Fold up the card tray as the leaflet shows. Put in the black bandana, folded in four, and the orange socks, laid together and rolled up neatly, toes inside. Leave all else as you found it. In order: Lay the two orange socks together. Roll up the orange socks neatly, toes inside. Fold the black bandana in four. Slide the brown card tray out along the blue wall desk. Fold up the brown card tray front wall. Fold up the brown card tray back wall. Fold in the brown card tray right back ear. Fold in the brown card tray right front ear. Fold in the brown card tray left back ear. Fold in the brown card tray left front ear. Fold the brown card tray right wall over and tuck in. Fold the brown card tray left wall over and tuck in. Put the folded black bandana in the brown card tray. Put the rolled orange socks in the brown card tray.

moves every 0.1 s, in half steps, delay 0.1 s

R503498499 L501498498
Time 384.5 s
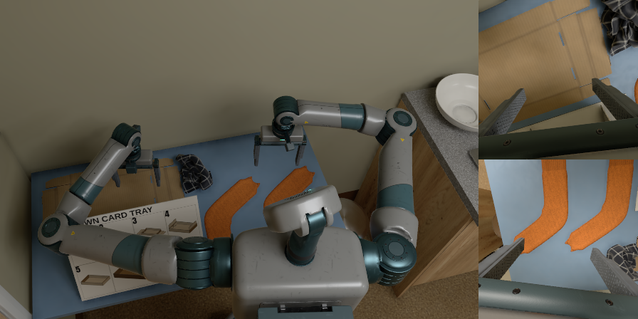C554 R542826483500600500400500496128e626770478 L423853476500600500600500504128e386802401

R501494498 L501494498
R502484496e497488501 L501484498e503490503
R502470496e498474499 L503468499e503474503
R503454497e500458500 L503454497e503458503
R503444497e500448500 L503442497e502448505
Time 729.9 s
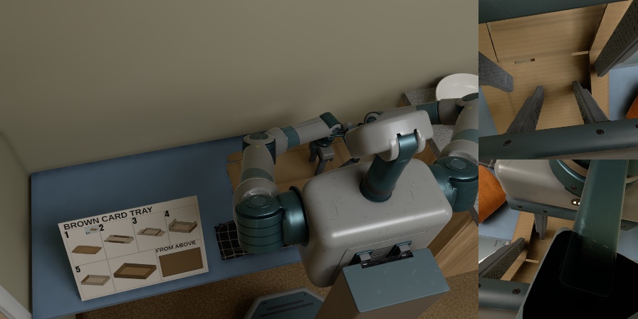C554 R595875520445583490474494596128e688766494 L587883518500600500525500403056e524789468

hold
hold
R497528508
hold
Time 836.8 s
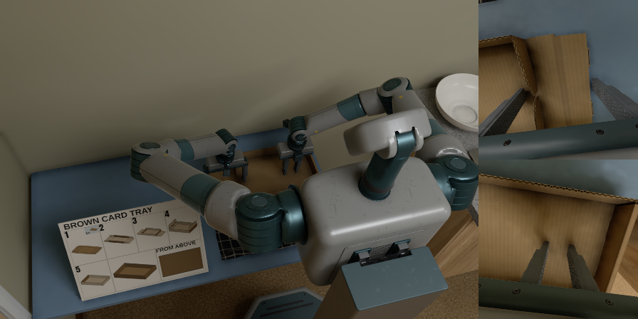C554 R562883512500600500597500524036e632767508 L500882497504600501403505476128e445773444

L506500500
L510500501
L512500502
L512500502
L510500501
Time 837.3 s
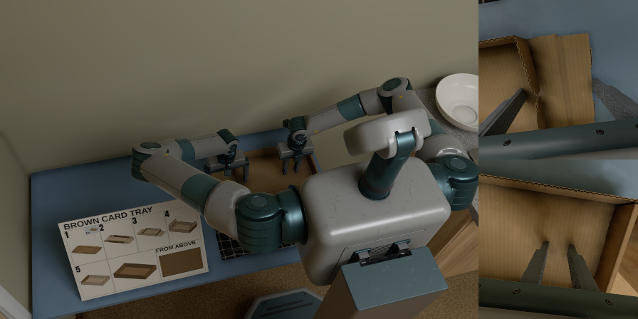C554 R562883512500600500597500524036e632767508 L501883497504600501403504476128e446773444

L510500501
hold
hold
L512498502
L514498502
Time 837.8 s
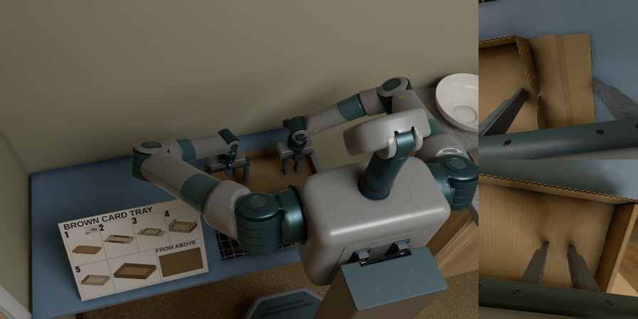C554 R562883512500600500597500524036e632767508 L501883497503600501403503476128e446773445

hold
L515496501
L515490501
L516484501
L516478501
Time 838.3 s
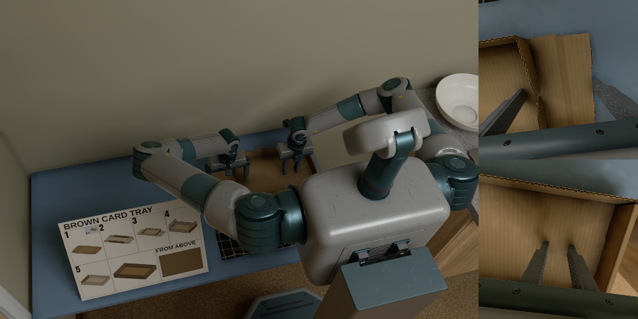C554 R562883512500600500597500524036e632767508 L501882497503600501403503476128e446773445

L518476502
L520472502
L522470503
L522468503
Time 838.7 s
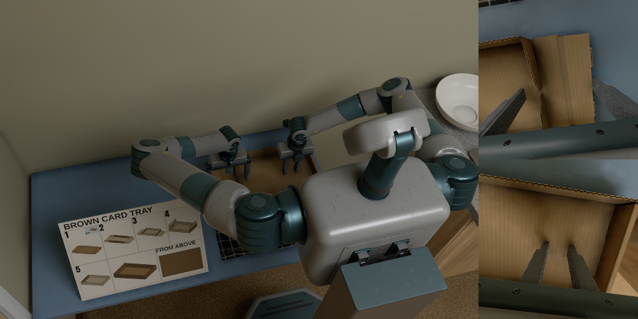C554 R562883512500600500597500524036e632767508 L502878497502600501403503476128e446771445

L524470504
L522472503
L522474503
L520480502
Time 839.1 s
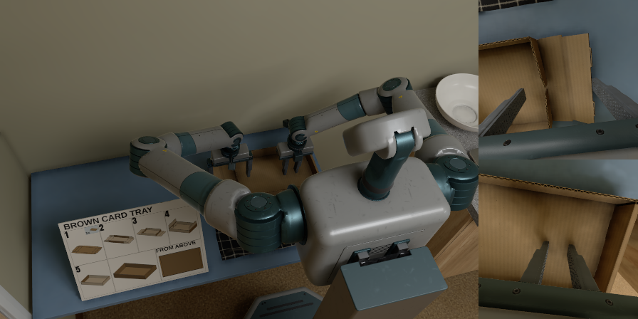C554 R562883512500600500597500524036e632767508 L504873498503600501403503476128e445768446

hold
hold
hold
hold
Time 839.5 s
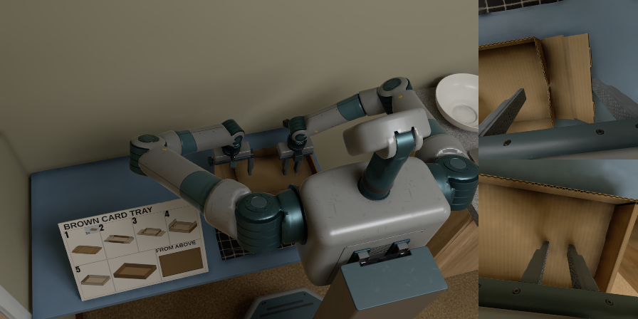C554 R562883512500600500597500524036e632767508 L504871498503600501403503476128e445768446

L514492502
L518484502
L522476503
L524472504
L528472505
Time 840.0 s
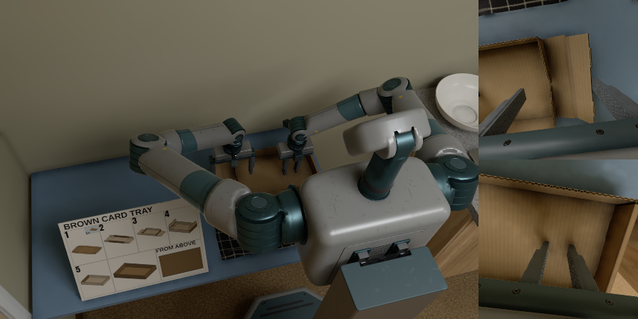C554 R562883512500600500597500524036e632767508 L506869498503600501403503476128e445767447

L522472505501498498500
L523474506
L523476506
L523480506
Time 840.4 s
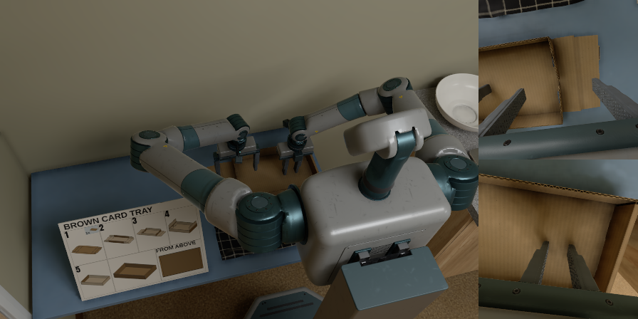C554 R562883512500600500597500524036e632767508 L510864499504600502403505475128e446765448

L523482506
L522486505
L517488506
L511492504
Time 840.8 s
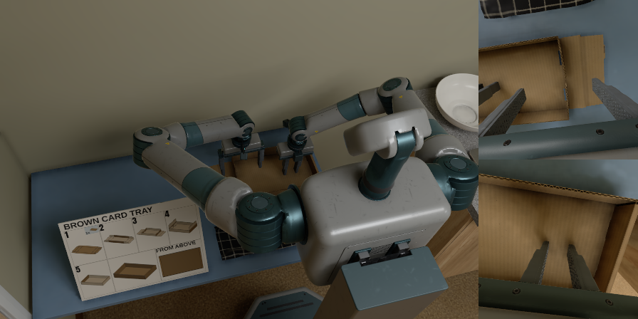C554 R562883512500600500597500524036e632767508 L514861500505600502403505475128e447764451

L506496502
hold
hold
L492502497
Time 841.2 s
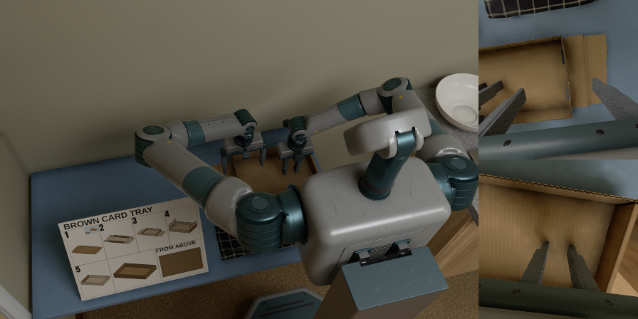C554 R562883512500600500597500524036e632767508 L515860500505600502403505475128e448764451

L482504496
L468510494
L459516491
L453522489
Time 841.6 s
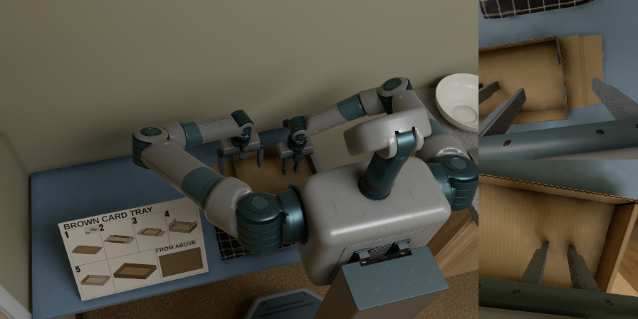C554 R562883512500600500597500524036e632767508 L512861499505600502403505475128e447764450

L453528489e480502479
L455534489
L459538491
L469542492
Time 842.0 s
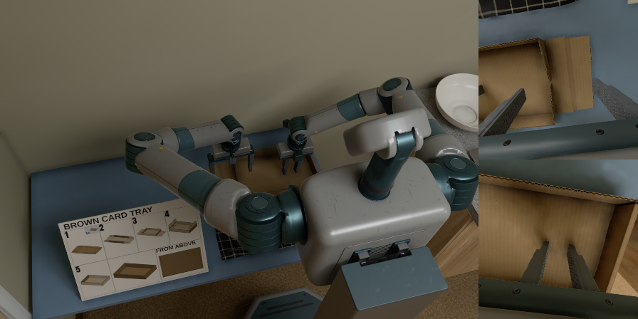C554 R562883512500600500597500524036e632767508 L504866497505600502403505475128e443764446

L478548495
L487552496
L495554496
L498544499
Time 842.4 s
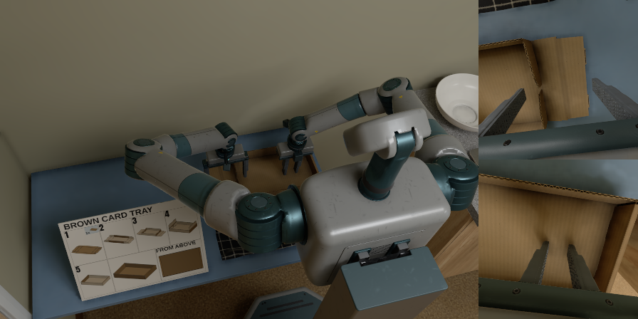C554 R562883512500600500597500524036e632767508 L500875496505600501403505475128e442768443

L500534500
hold
L502508501
hold
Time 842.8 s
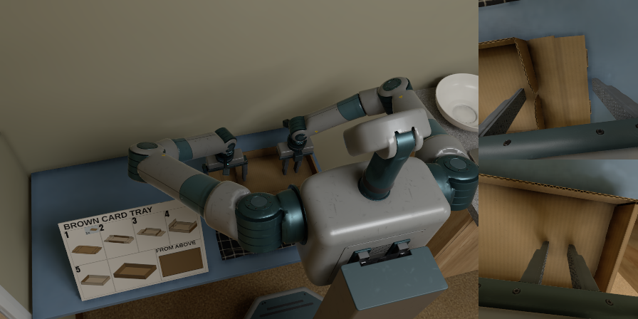C554 R562883512500600500597500524036e632767508 L500880496505600501403505475128e444772443

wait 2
L502504501
L502508501
L504512501
L502512501499502502500
